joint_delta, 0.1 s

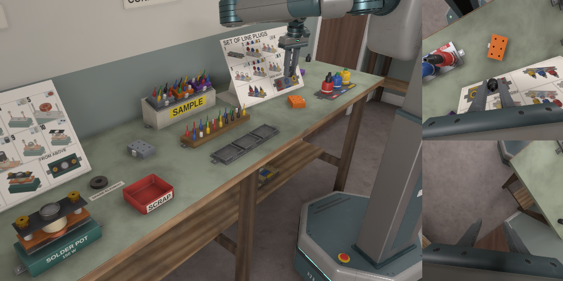R joints 86 70 -88 80 -91 87 -140, 591 -601 199, 0 0 -100, 48 88 0, 62. L joints 77 40 -96 127 73 -85 89, 452 155 106, 0 1 -100, 0 100 1, 28. Torso joints 775. Base. Camera -701 1177 651, 75 -41 -52, -47 -88 0

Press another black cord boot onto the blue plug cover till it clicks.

R500500500500500499500500 L494397508487500475586492 B500500500
